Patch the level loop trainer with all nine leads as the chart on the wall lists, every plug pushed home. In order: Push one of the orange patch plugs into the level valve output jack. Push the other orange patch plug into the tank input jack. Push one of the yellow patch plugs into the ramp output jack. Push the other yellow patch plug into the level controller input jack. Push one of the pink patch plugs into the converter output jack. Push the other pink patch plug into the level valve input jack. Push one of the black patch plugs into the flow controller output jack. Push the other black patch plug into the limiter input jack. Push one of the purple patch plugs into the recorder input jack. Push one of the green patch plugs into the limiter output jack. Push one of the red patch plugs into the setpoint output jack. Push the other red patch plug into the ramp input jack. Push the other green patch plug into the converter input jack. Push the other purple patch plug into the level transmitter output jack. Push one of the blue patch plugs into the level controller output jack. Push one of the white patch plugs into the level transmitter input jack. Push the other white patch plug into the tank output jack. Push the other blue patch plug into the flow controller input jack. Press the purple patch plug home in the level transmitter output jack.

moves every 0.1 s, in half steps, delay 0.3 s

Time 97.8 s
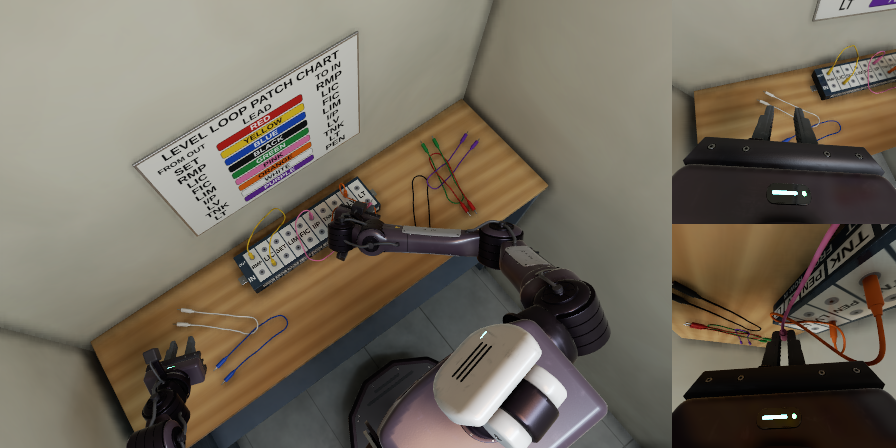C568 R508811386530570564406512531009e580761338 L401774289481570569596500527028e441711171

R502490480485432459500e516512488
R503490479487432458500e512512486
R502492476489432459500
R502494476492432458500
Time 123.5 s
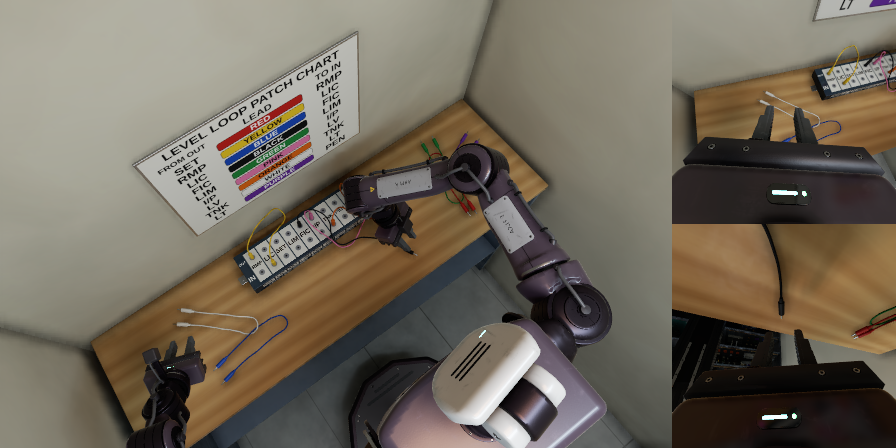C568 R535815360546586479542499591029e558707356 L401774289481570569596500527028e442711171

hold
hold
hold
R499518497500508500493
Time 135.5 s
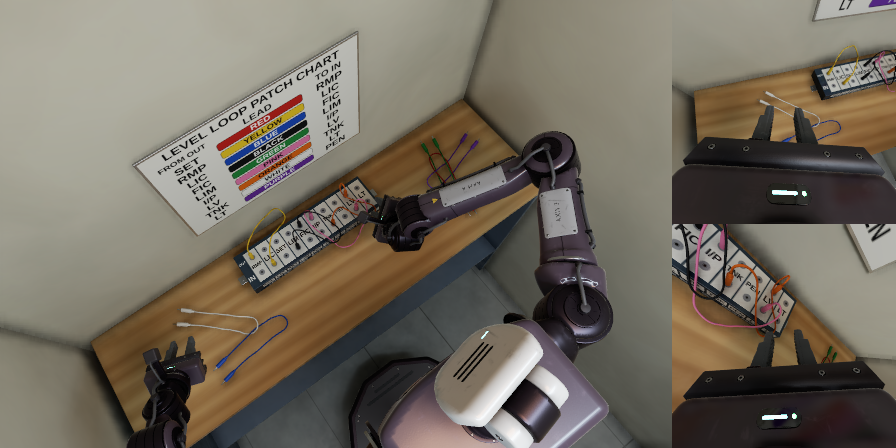C568 R515799384476571566525438575029e594710362 L401774289481570569596500527028e441711171

R599496580498484448500e528492495
R599496580495484449500e524500495
R599496580492482449500e521504496
R597496579491482451500e511502497
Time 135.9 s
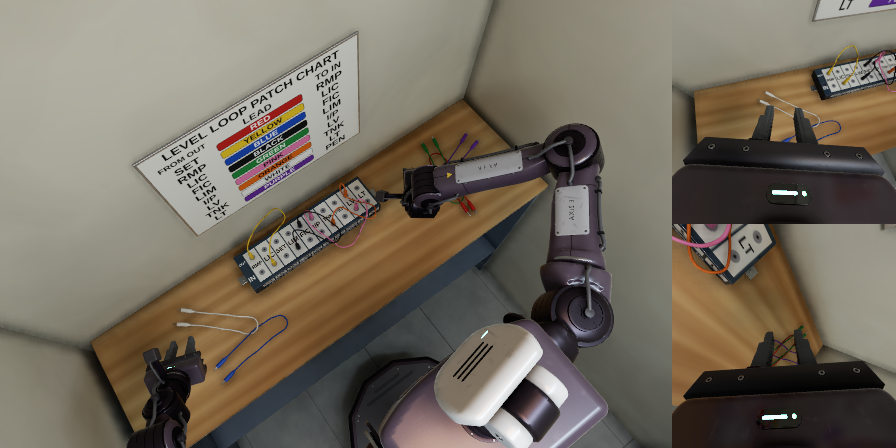C568 R537799402497576565490435575029e601703361 L401774289481570569596500527028e441711171

R599502580489482452500e495500504
R594516577487482451500e475506507
R592532572484482452500
R588546567481484452500
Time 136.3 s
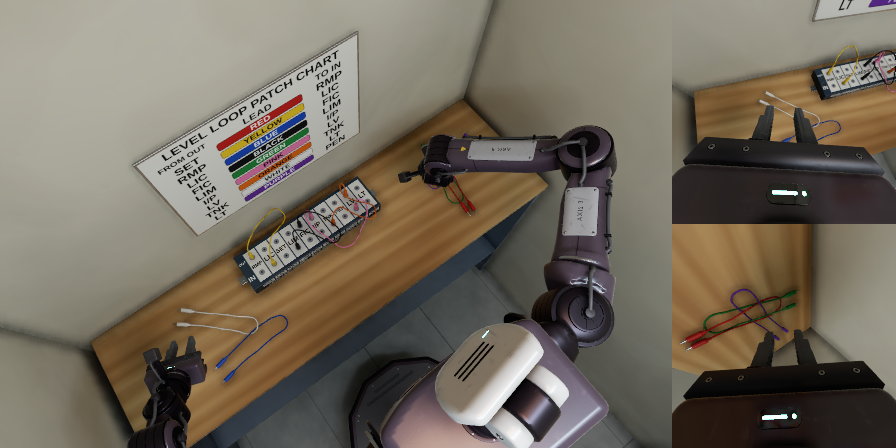C568 R556798417516577561461448576029e607703360 L402774289481570569596500527028e441711171

R579552564481484457500
R566550554483488465500
R554540543486492476500
R538526526492494486500
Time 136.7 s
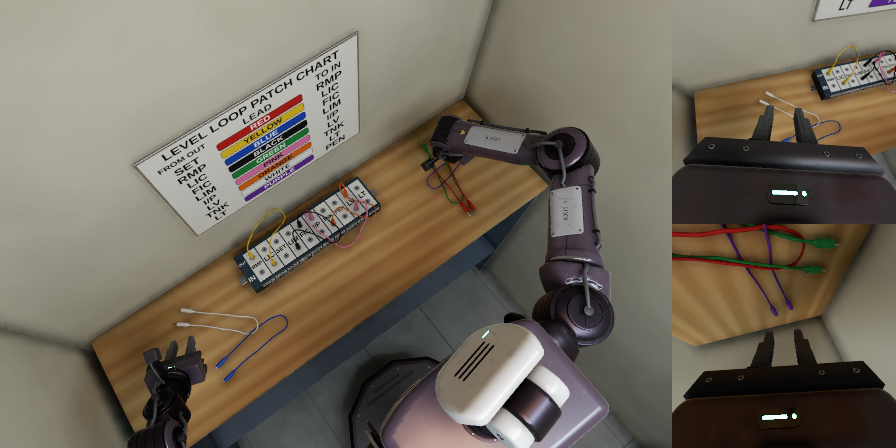C568 R579806436539575554435481574029e599706362 L402774289481570569596500527028e441711171

R522516515497496494500
R513508505498498496500
R506504501
hold
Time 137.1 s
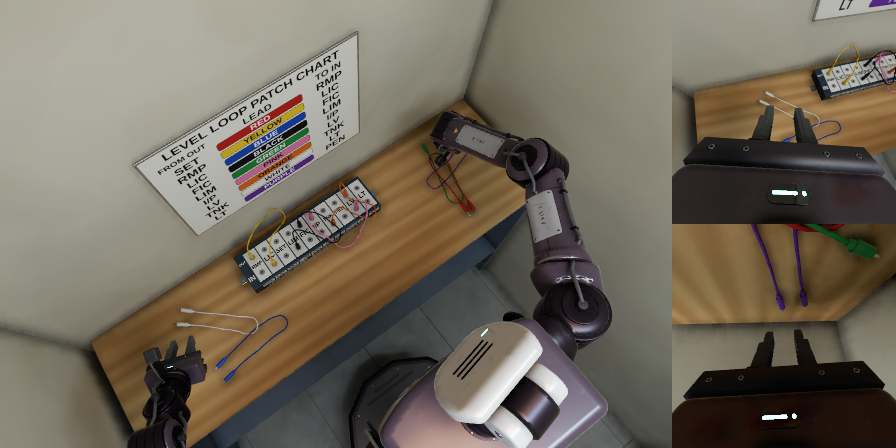C568 R589814444548573549429499571029e589715362 L402774289481570569596500527028e442711171

R501500498
hold
hold
hold
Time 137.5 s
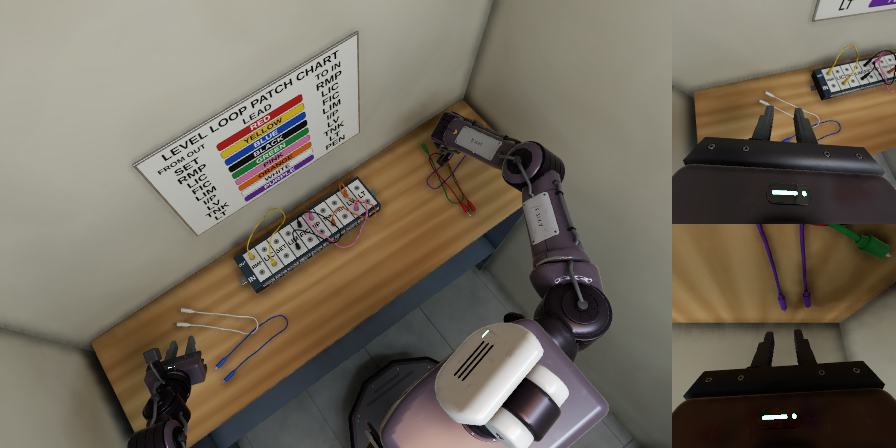C568 R590815445549572549429501570029e587717362 L402774289481570569596500527028e442711171

hold
hold
R500498496
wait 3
R501506498500494500493
R501516498503488499500
R502530497503488499500
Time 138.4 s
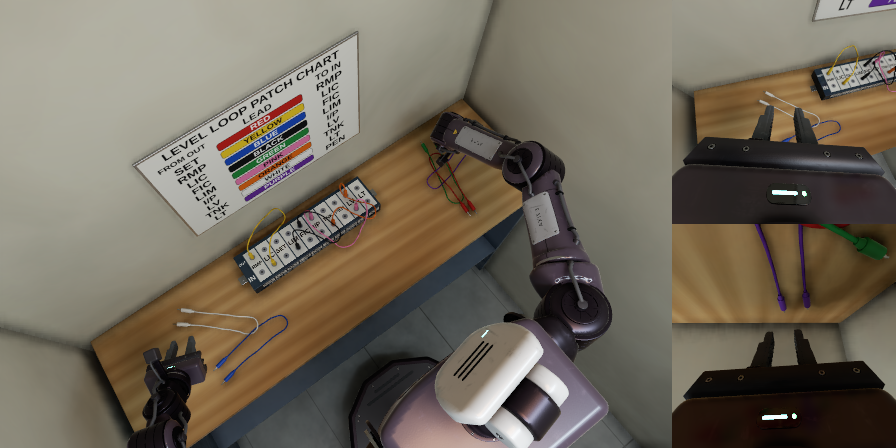C568 R590815445549572549429500570029e587717362 L402774289481570569596500527028e442711171

R502540497500488500500
R501544498500492500500
R502542497502496501500
R500532496
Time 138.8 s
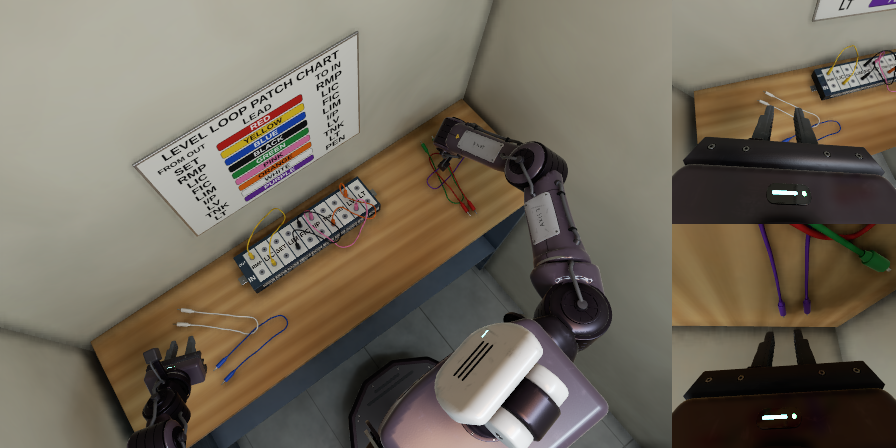C568 R590819445546572553424500566022e589718362 L402774289481570569596500527028e442711171

R499520497
R501510498
hold
hold
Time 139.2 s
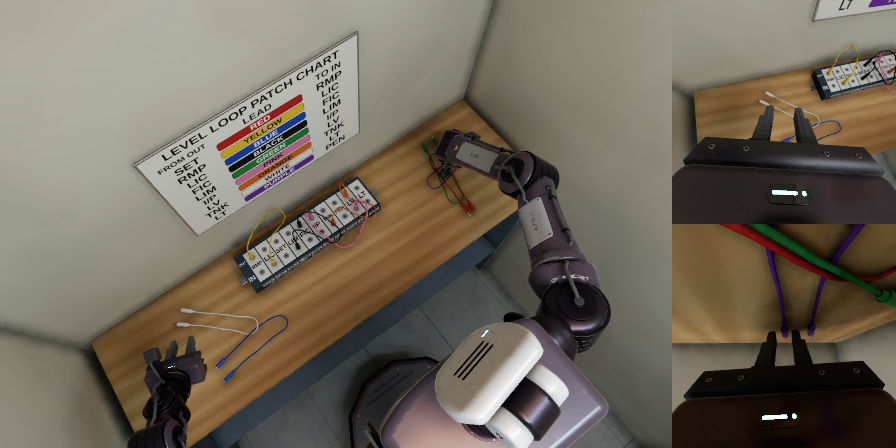C568 R590828445543572555422500562022e586725360 L402774289481570569596500527028e441711171

R502504497497500501478
hold
hold
hold
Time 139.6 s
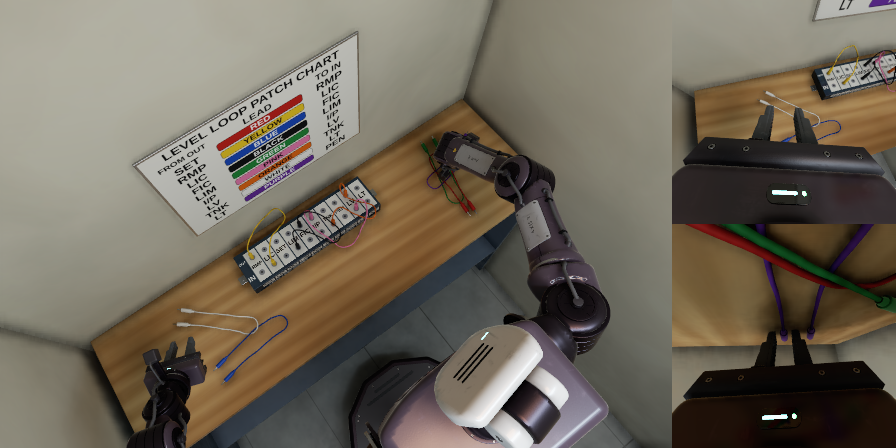C568 R590829445544571555422499562022e585726360 L401774289481570569596500527028e441711171

hold
hold
hold
hold
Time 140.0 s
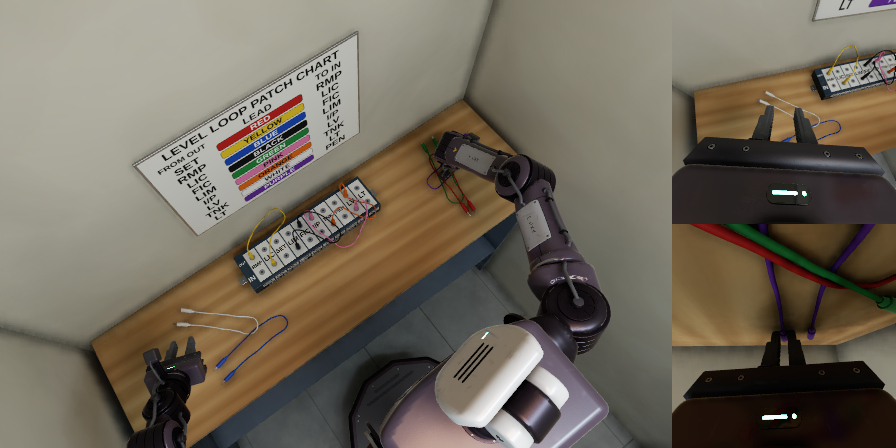C568 R590829444544572555422500562010e585726360 L401774289481570569596500527028e441711172

R501486498501500503500
R501462498504502505500
R502426497507508511500
R494402490510514522500
R484388484514520536500
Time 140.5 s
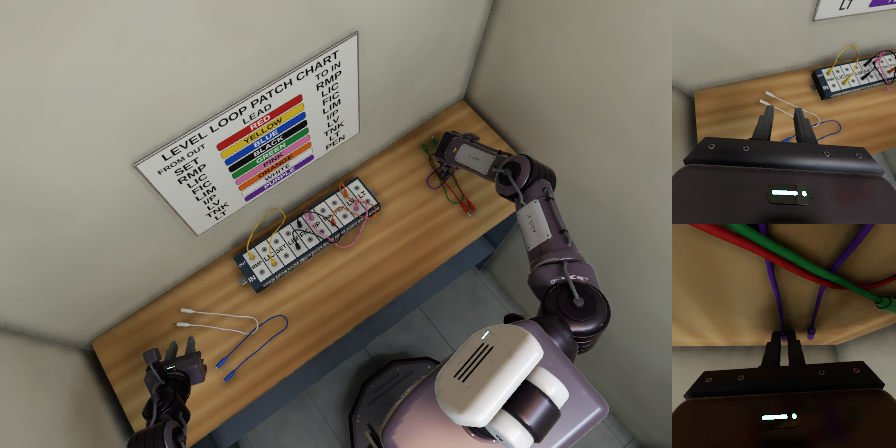C568 R589828444543572555422499562010e586725360 L401774289481570569596500527028e441711172

R474384478518524545500
R465384473518526549500
R460386470515528550500
R458388469513530549500
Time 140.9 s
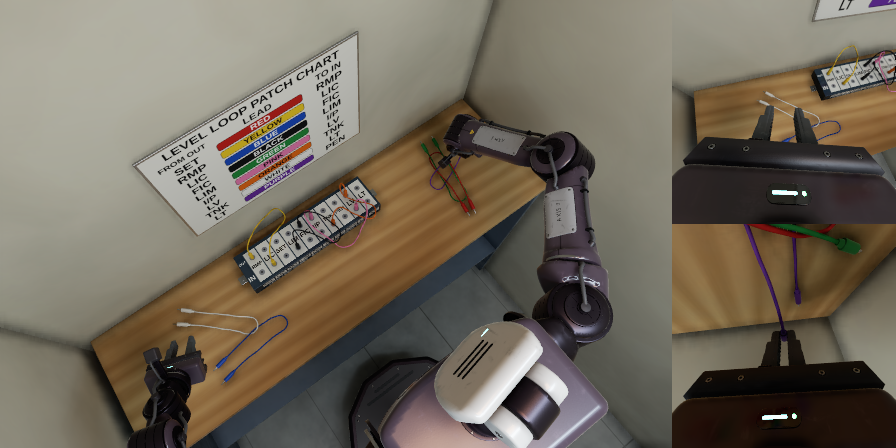C568 R587809443536574557430482569010e602708361 L402774289481570569596500527028e442711171

R456388468512530551500
R457386466509530552500
R461386468507530552500
R464384470502530552500
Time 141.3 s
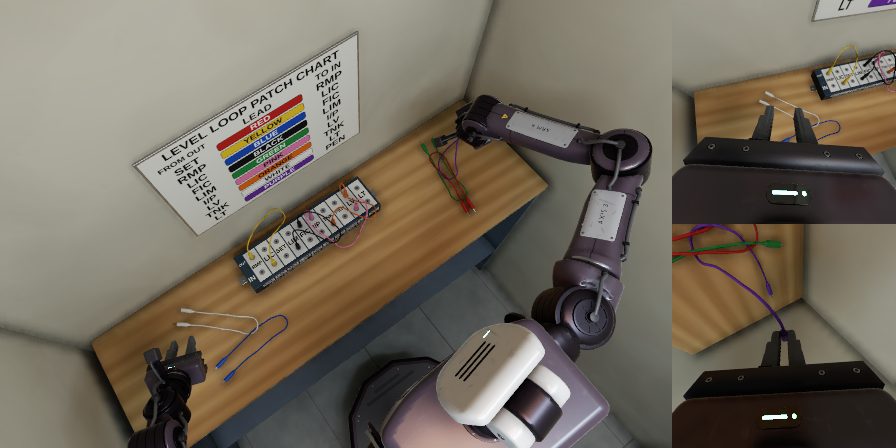C568 R579784437520577561458451576010e621699355 L402773289481570569596500527028e441711171

R467382474500530553500e522482482
R470380476498530552500
R472384468498530552500
R473406443494530554500
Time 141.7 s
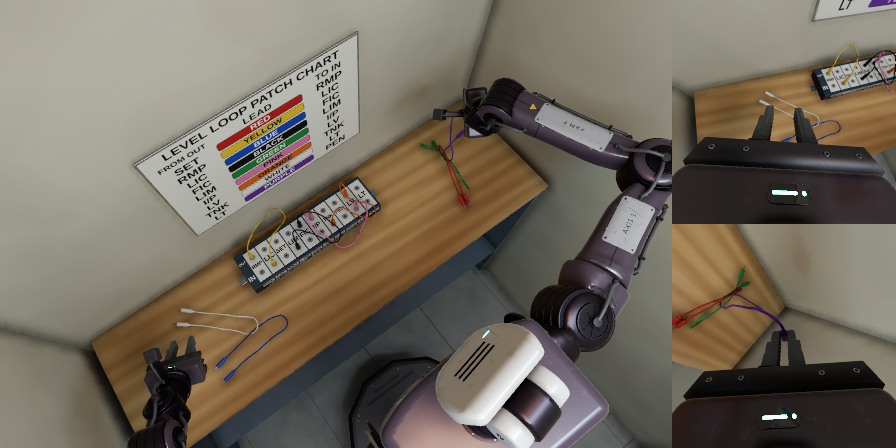C568 R570763431506578563493438578010e631697349 L402774289481570569596500527028e441711172

R475434416491530555500
R475472395489528551500
R476506385487526550500
R473532383484526551500
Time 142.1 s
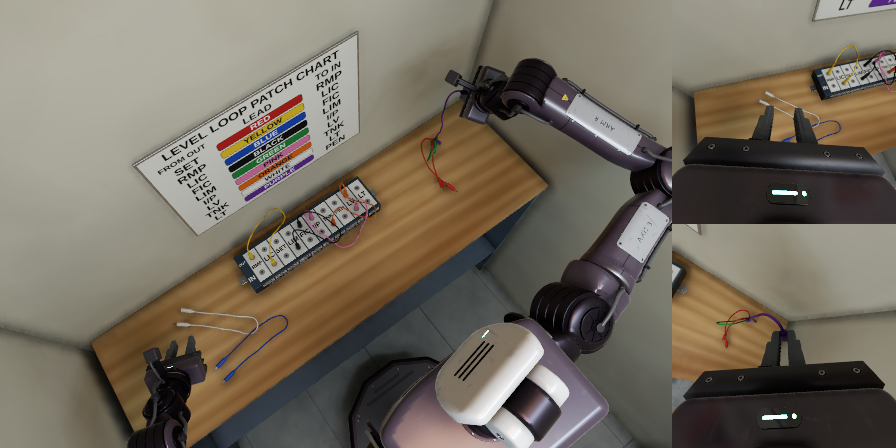C568 R563738424488577563535444575010e636695344 L402774289481570569596500527028e441711172

R469548390484524548500
R460568410484520539500
R453588429485514530500
R450600446491508520500
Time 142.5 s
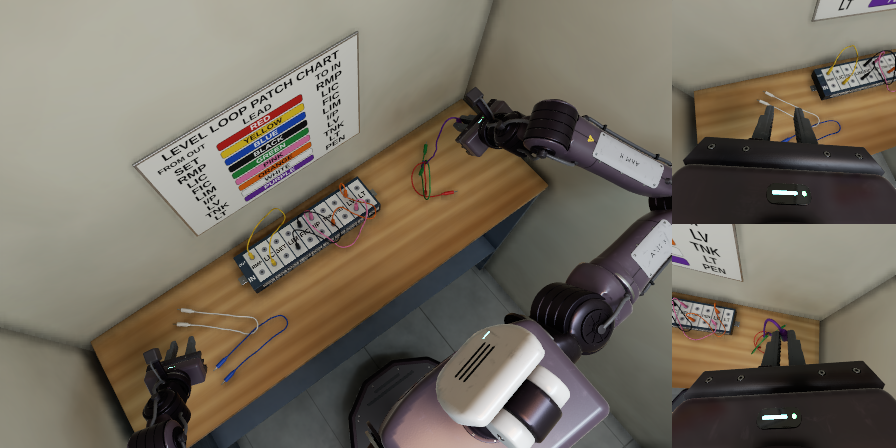C568 R557735398469573561571475566010e645702336 L402773289481570569596500527028e441711172

R452602456497504510500
R453604457
R452604459e450486554
R452604459e433486560
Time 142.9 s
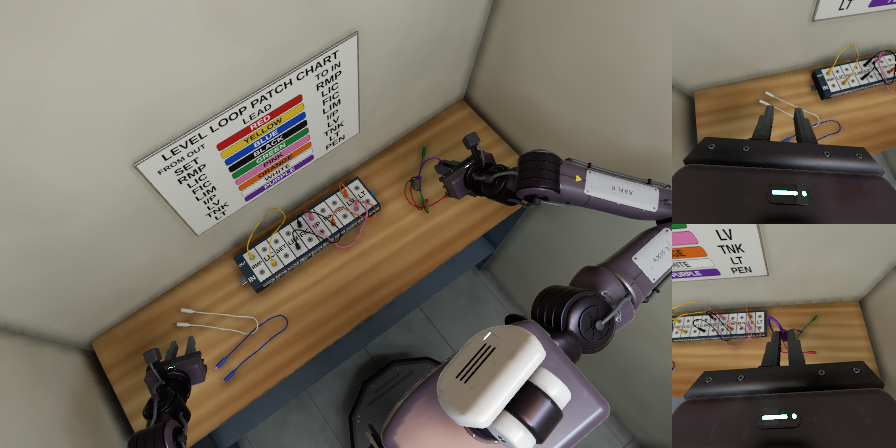C568 R548750384460571558581497559010e648706333 L402774289481570569596500527028e441711172

R453604461e425502565
R447604467e410522564
R440600477
R429586496
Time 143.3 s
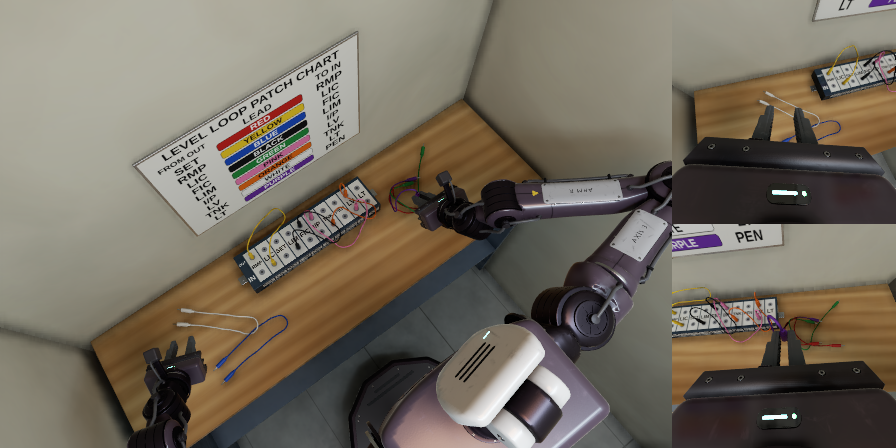C568 R535775374459570558582500558010e638704344 L402774289481570569596500527028e441711172

R419568513
R423548522
R435532525
R457518519
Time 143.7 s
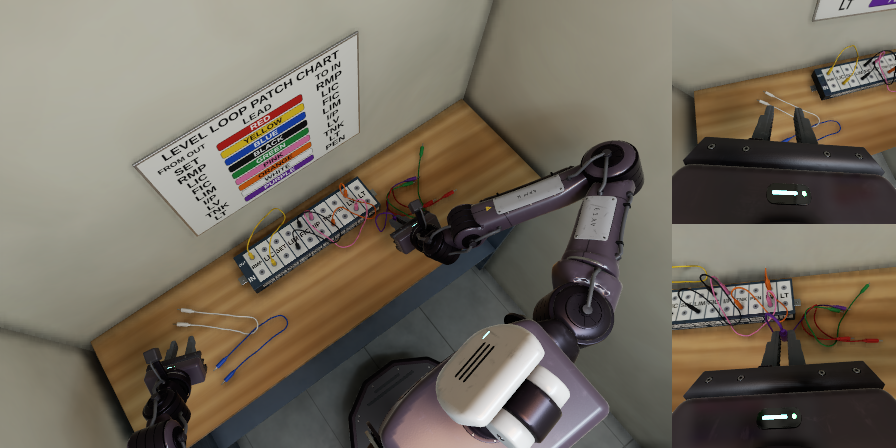C568 R521797370459570559582500557010e616709357 L402774289481570569596500527028e441711172

R477510512
R492504507
R496502502
hold
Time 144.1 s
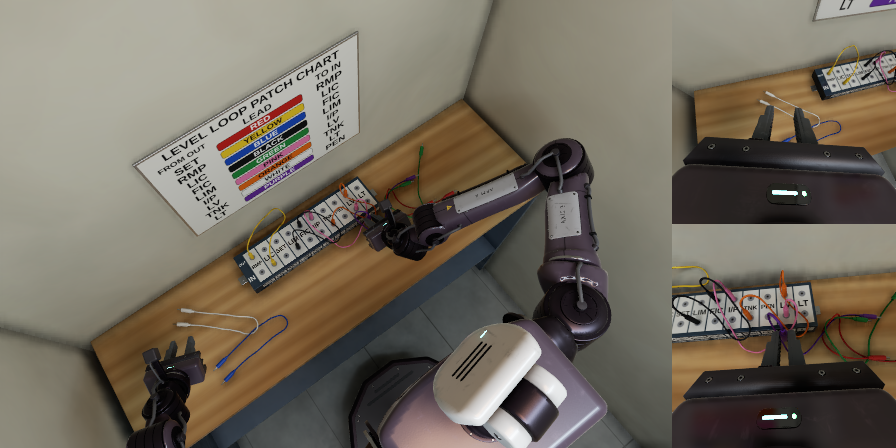C568 R507805375459570558582500558010e600715361 L401774289481570569596500527028e441711171

hold
hold
hold
R504498500
